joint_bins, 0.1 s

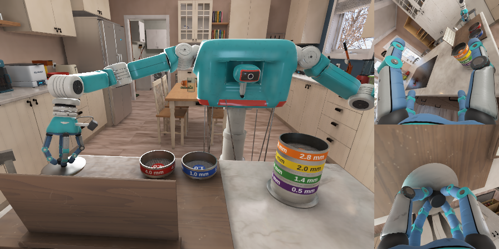R joints 38 68 -29 66 73 -71 46, 545 -586 79, 35 -2 -94, 63 -74 25, 24, tips 0 -19 122, 19 0 123, 0 18 122, -18 0 123. L joints 9 54 30 102 -54 76 -139, 415 401 339, 47 -88 -9, -88 -47 -3, 126, tips 0 73 123, 73 0 123, 0 -73 123, -73 0 123. Torso joints 547. Base. Camera 1006 -193 375, -93 -7 -35, -7 100 0

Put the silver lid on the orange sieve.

131 132 130 138 128 120 137 19 128 128 128 128 128 128 128 128 128 128 128 128 128 128 128 128 128 128 128 255 128 128 128 128 128 128 128 128 128 128 128 128 128 128 128 128
